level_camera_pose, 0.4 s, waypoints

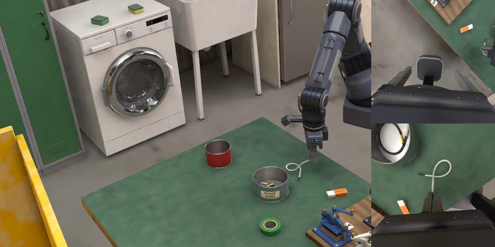R 285 1114 1530, -2 100 -1, 9 1 100, 3. L 548 925 1498, 0 100 0, -94 0 34, 110. Camera 1177, -6 52 85, 99 12 0
R571779632498600499509501600003 L637731625500600500406500534110

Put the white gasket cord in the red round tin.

R563740636491600496519506598000
